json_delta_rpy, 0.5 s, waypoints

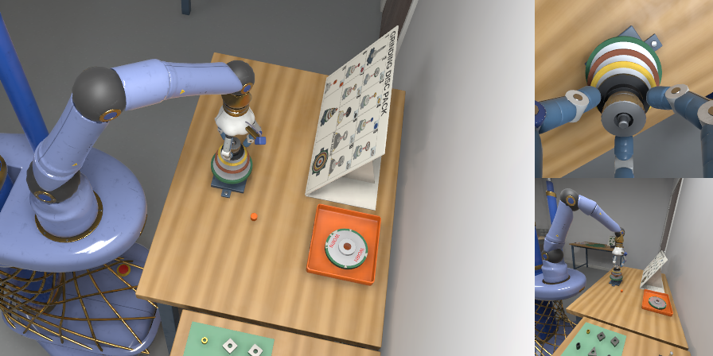R 413 236 154, 0 0 -100, -92 -39 0, 46, tips 0 -31 146, 26 15 146, -27 16 146. Base. Camera 559 -595 1402, -3 52 -86, 98 19 8

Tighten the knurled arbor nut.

{"arm": {"position": {"x": -0.9, "y": 1.4, "z": -1.0}, "rotation": {"roll": 0.1, "pitch": 0.5, "yaw": 35.0}, "thumb": {"thumb_x": 0.0, "thumb_y": 0.5, "thumb_z": 0.0}, "index": {"index_x": -0.2, "index_y": 0.1, "index_z": 0.0}, "middle": {"middle_x": -0.2, "middle_y": -0.3, "middle_z": 0.0}}}
